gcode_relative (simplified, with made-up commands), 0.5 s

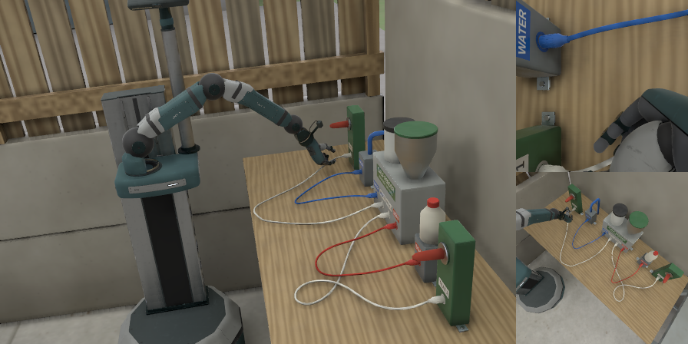R -38 751 891, -47 79 -39, 51 -12 -85, 14, tips 15 27 124, 15 67 126, 6 44 74. Base. Camera 1925 275 1780, -90 7 -42, 13 99 -11

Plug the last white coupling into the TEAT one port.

G91 G1 X-0.3 Y-12.1 Z31.0 A0.5 B-0.5 C0.3 S22.0
M100 (thumb) -0.2 -6.1 0.0
M100 (index) 0.4 6.6 0.3
